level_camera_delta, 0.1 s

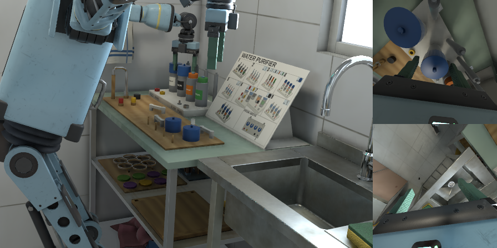R 81 190 1193, -1 100 0, 19 0 98, 110. L 15 392 2170, 0 100 1, 92 0 -39, 76. Base. Camera 543, 2 28 96, 100 -6 0

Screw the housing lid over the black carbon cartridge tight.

L499501500500446500500 B500500500
